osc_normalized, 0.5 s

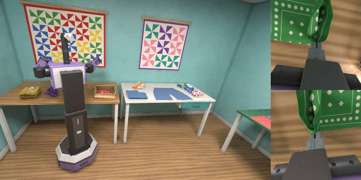R 440 -207 128, -21 5 -98, 43 90 -4, 3. L 311 -138 131, 28 -21 -94, -51 -86 4, 2. Base. Camera -1475 319 881, 70 -60 -39, -62 -78 9

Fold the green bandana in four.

[0.169, 0.270, -0.027, -0.127, 0.045, -0.420, 0.87, 0.144, 0.304, -0.046, -0.163, 0.124, 0.312, 1.00, 0.000, 0.000, 0.000]
